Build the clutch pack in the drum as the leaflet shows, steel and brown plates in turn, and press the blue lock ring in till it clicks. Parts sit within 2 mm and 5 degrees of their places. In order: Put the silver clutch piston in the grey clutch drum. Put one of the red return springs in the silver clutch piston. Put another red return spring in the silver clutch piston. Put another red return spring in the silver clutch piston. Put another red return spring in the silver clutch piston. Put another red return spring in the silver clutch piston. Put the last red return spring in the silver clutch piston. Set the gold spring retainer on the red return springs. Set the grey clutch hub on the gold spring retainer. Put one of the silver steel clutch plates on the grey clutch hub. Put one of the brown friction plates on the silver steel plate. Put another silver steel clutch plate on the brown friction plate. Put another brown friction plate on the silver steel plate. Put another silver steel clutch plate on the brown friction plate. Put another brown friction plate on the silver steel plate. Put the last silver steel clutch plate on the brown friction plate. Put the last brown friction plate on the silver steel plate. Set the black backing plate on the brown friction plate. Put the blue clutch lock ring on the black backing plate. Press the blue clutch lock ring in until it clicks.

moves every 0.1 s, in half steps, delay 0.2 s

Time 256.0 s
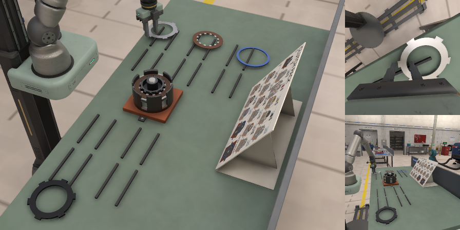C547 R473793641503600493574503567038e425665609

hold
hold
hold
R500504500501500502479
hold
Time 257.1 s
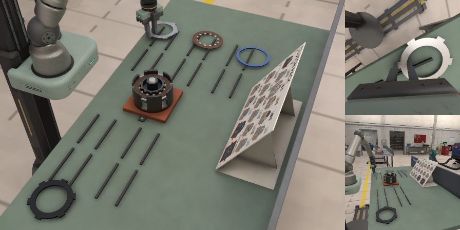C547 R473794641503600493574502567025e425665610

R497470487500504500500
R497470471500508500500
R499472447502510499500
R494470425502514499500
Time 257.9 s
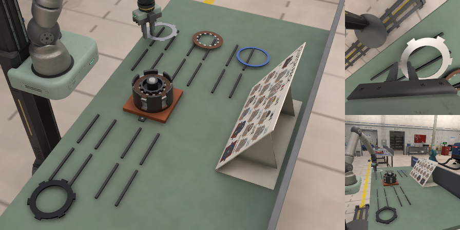C547 R471782621502600495582502557025e417657599

R490468398501518502500
R492468397501518502500
R493468398502518499500
R490468398502518499500
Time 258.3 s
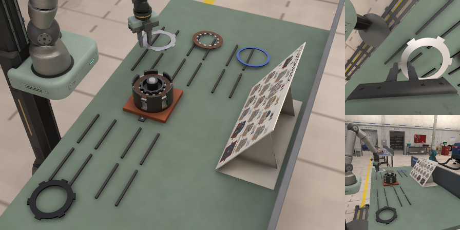C547 R468775598501600496589501545025e407652588

R490468398503516500500
R493468398503516500500
R493472398500518500500
R492478397500518500500
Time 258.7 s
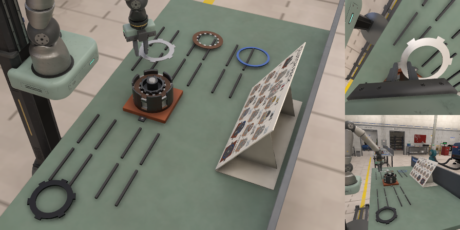C547 R466768575500600498594500533025e399650581

R492486394502518499500
R490496398502518499500
R492500414500514500500
R495502433500510500500
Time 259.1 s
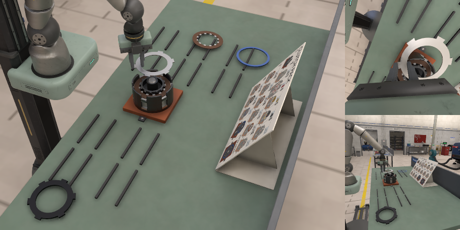C547 R464764551500600500598500519025e397649577

R498504456500508500500
R498506476
hold
R500498497
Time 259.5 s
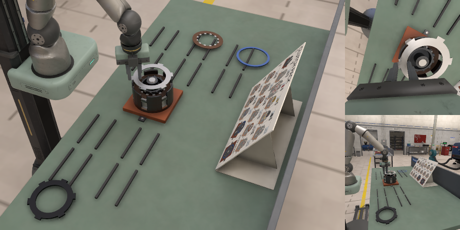C547 R463765538500600500599500512025e401651574

R500498500
hold
hold
R501508502
R501516502
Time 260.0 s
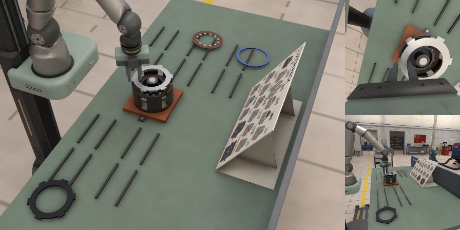C547 R463765538500600500599500512025e401651573

R500522500
R498526501
R498522501
R500514500
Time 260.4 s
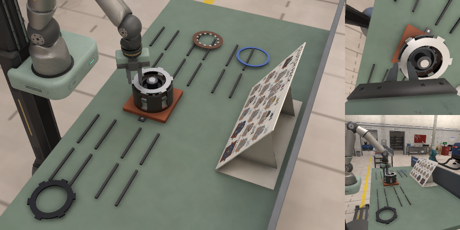C547 R463769538500600500599500512025e403651573

R500508500
R500504500500500500510
R500502500500500500508
hold
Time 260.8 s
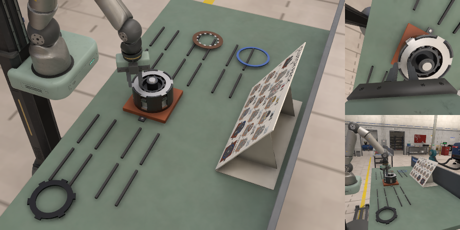C547 R463772538500600500599500512027e406652572

hold
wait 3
R500484500
R501470502500498500500
R505468506500494500500
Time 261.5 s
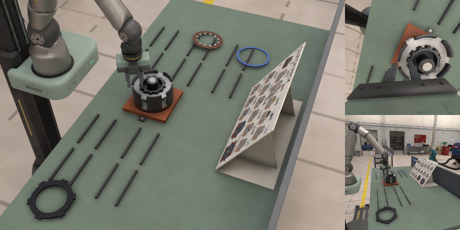C547 R463773538500600500599500512033e406652572

R511472514500490500500
R525478531500486500500
R539484548500480500503
R553496566500476500500
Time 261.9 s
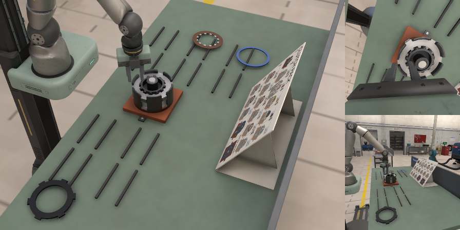C547 R464766539500600500599500516033e402651574

R558508576500474500500
R562514581500472500500
R563516578502472499500
R563518578502472499500
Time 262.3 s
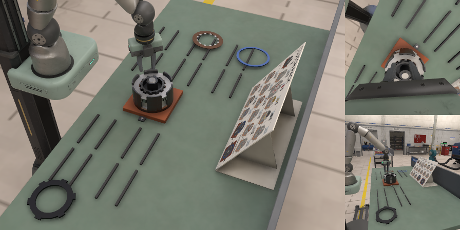C547 R475765553500600500594500533036e406652576

R563522578500472500500
R561524579500472500500
R561524579500472500500
R561522576502472499500
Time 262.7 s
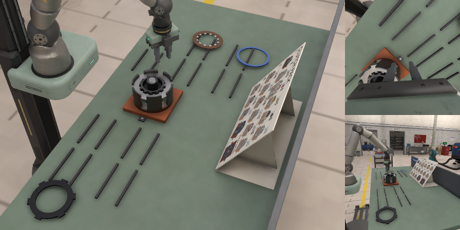C547 R489769571500600500585500553036e417656580

R563524578502472499500
R560524578500472500500
R561524579499472498500
R563524578500472497500
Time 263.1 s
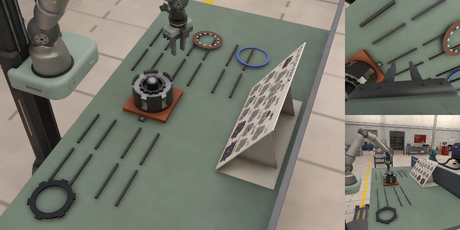C547 R503774588500600500571500570036e430663585

R561524576502472499500
R559524573500472500500
R554522567500474500500
R541516554502480499500
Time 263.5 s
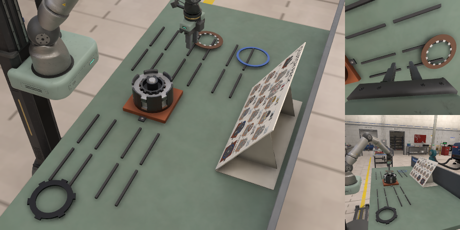C547 R517780606500600500554500584036e442672591

R530510537502488499500
R518506522500492500500
R510504512
hold
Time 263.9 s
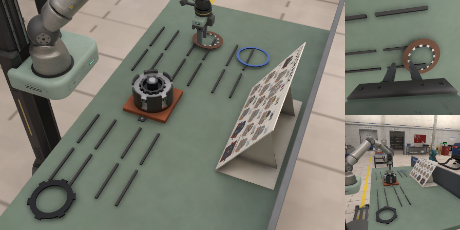C547 R526783618500600500541500591036e450682596

hold
hold
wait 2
R500508500500498500500
R500514500498498501500
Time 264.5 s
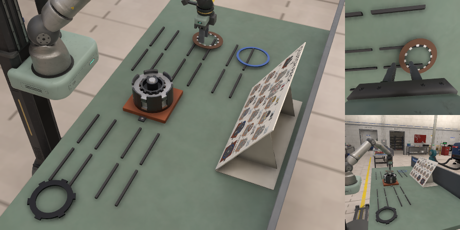C547 R528784619500600500539500592036e451683597

R502520499495496507500
R504524499493494511500
R504524499494494512500
R503522497496494508500
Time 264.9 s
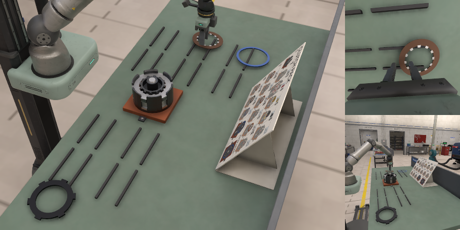C547 R528787619496600498536504593036e453685597

R500520497498496504500
R500516500
R500512500498500501500
R500508500
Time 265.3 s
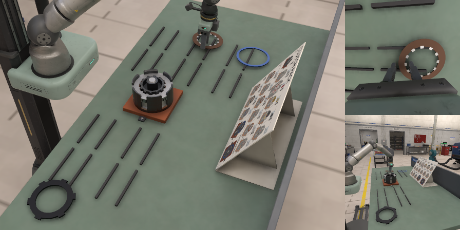C547 R528792619491599495533508594036e457691599

hold
hold
R500500500500500500479
hold
hold
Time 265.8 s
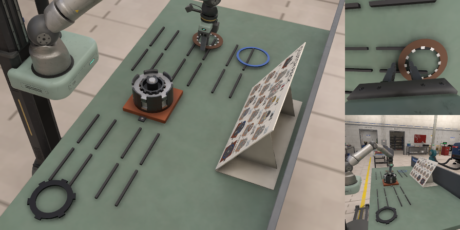C547 R529793619491599494533509594036e458693599

hold
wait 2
R500486500
R499472498
R497468493
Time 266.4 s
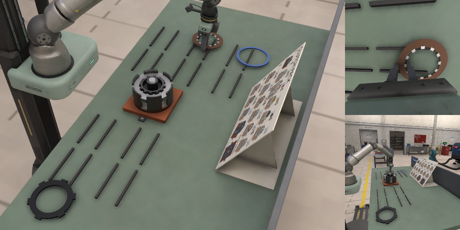C547 R529793619491599494533509594023e458693599

R489472480
R477472462502502499500
R465472443
R455472428499502498500
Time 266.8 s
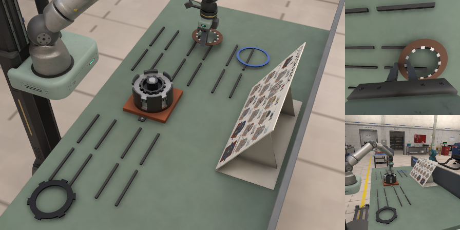C547 R527787617491599494533509594023e455689598

R452474418
R450472415
R450474415499502498500
R449474418
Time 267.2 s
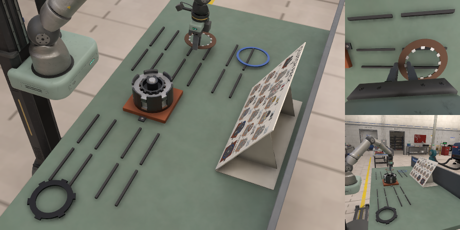C547 R518781602492600494534508594023e446677590

R449474418
R450474415500502500500
R449472418499502498500
R449472418
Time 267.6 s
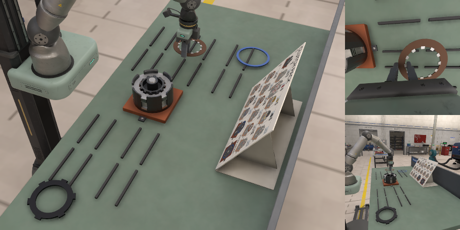C547 R507776583493600494535508593023e436667582

R451474416499502498500
R451474416
R449474418
R448478416499502498500
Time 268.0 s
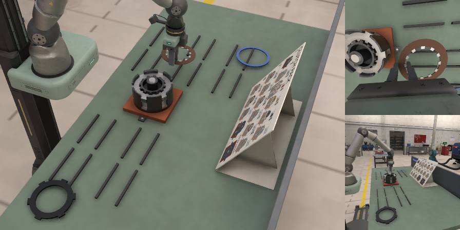C547 R495770564495600493537508593023e424660576

R448482416
R450486415499502498500
R452494418
R458500431
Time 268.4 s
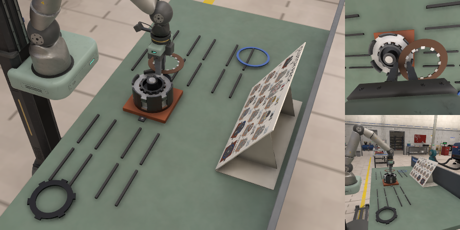C547 R483765545496600493538508592023e415655571

R467500447499500498500
R480504465
R488506482
R497504493498502501500
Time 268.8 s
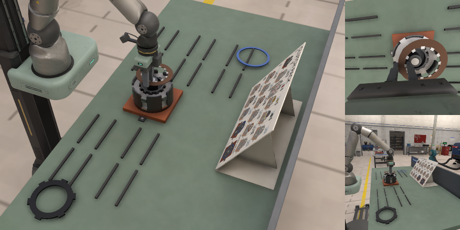C547 R474764530497600492538509592023e410654568

R499500498
R500498500500500500500
hold
hold
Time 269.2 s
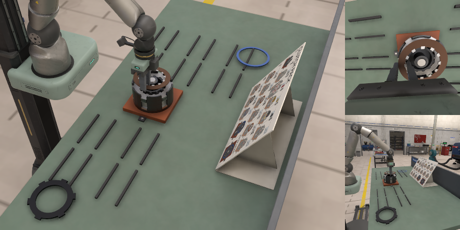C547 R473765527496600491539510592023e410654567

hold
hold
R501508502
R501516502
R501522502
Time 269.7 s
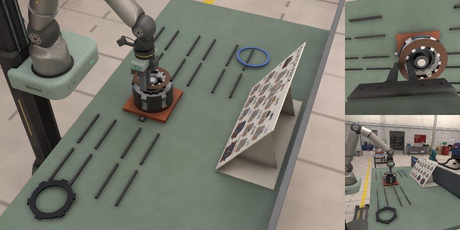C547 R473765527496600491539509592023e410654567

R501524502
R500520500502500499500
R500514500
R500508500
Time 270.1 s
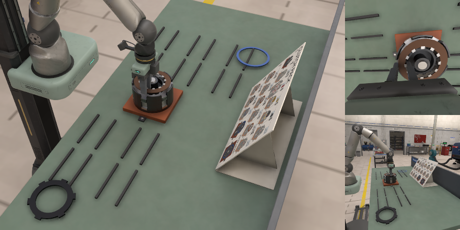C547 R473770528496600492539509592023e412655566

R500506500
R499502498
R497500497
R500500497
